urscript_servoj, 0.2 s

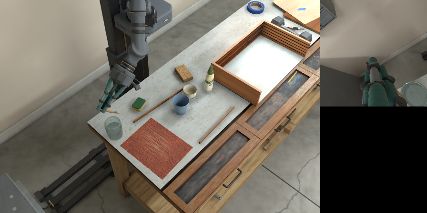R joints 29 19 26 117 -122 39 123, 434 -566 280, 6 -83 -55, -99 -12 8, 13. Torso joints 890. Base. Camera 1262 -990 1421, -45 42 -79, 70 71 -3
servoj([0.5087, 0.3277, 0.4615, 2.0400, -2.1212, 0.6782, 2.1483])
rq_move(230)
set_torso([0.890])
set_base([0.000, 0.000, 0.0000])

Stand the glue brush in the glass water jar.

servoj([0.5480, 0.3273, 0.5428, 2.0477, -2.2898, 0.7734, 2.3417])
rq_move(255)
set_base([0.000, 0.000, -0.0001])
